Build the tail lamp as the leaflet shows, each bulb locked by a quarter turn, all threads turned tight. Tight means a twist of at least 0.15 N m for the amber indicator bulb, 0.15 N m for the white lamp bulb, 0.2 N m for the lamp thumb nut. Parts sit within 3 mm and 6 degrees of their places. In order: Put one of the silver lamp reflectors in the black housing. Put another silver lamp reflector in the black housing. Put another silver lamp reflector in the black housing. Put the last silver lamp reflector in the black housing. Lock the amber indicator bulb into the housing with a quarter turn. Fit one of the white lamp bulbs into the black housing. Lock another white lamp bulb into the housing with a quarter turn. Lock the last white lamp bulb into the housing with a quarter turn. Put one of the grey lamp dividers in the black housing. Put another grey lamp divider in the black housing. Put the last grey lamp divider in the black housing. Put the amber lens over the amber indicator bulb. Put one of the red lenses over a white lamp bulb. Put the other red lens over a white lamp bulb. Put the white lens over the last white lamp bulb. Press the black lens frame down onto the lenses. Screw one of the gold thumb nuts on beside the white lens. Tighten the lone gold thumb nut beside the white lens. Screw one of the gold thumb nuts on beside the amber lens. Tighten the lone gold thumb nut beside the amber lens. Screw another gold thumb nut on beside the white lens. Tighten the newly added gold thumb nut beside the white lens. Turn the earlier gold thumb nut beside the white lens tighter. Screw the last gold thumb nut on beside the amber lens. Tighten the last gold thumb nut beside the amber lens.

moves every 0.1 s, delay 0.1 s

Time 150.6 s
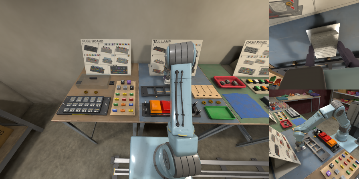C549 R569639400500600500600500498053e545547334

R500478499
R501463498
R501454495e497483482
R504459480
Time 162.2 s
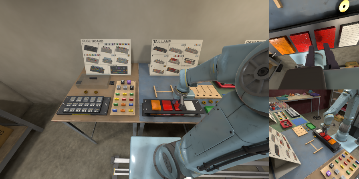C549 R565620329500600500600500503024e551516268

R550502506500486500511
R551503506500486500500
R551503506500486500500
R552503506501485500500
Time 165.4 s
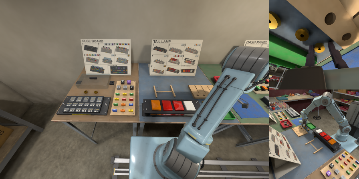C549 R651642339500600500564500577035e591542314

hold
hold
hold
hold
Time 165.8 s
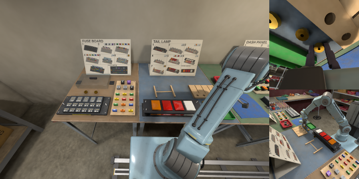C549 R651642339500600500564500577025e591542314

hold
R500499500
R500491500
R500481500
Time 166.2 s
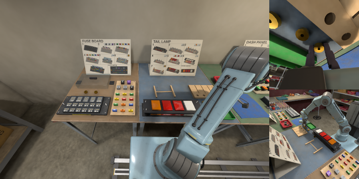C549 R651641339500600500564500577024e591542314

R500467500
R499457500
R492453499500498500500
R484458498500495500500e478481483
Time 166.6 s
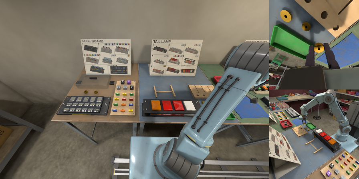C549 R651626339501600500564500577024e587537309

R469472496500491501500e474480482
R457487494500487501500e471480479
R452496493500486500500
R450499493500486500500
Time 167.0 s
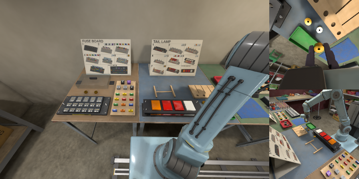C549 R636616337500600500551500586024e576528301

R451500494500486500500
R451500494500486500500
R451500493499486501500
R455501493499487501500
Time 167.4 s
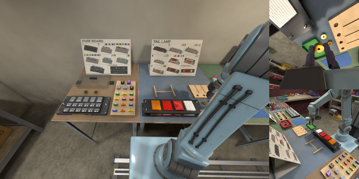C549 R614616334501600501532499595024e564521289

R469507496500491500500
R484512498500495500500
R494509499
hold
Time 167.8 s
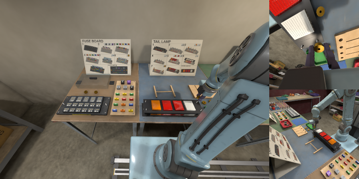C549 R603619333500600500520500598024e559519284

R500500500
hold
hold
hold
R503503499500495500500
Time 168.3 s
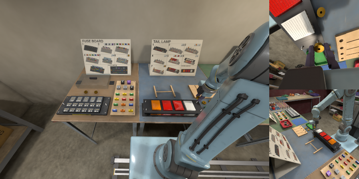C549 R602619333500600500520500598024e559519284

R505506498500489500500
R506508498500488500500
R506509498501489500500
R504510498501493500500
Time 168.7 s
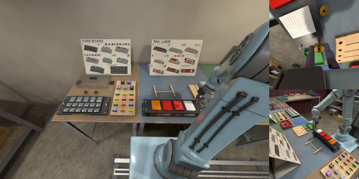C549 R604622332500600500508500600024e561519286

R501510499500497500500
R500510500
R500509500500503500500
R498505500500521500500
